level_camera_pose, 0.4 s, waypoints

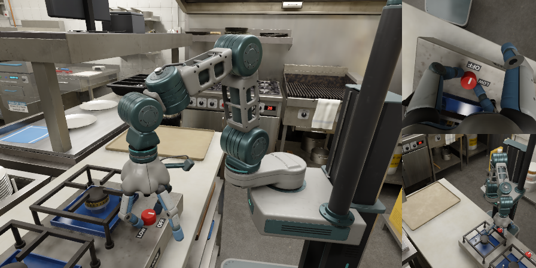R -119 408 456, 0 100 0, -60 0 -80, 36, tips 0 -28 155, 98 0 155, 0 28 156, -99 0 156. Base. Camera 1400, 1 39 92, 100 -2 0
R470602364500600500440500420036t500500500i500500500m500500500r500500500 B500500500

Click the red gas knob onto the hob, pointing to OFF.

R470597364500600500440500420044t500496501i519500490m500504501r482500489
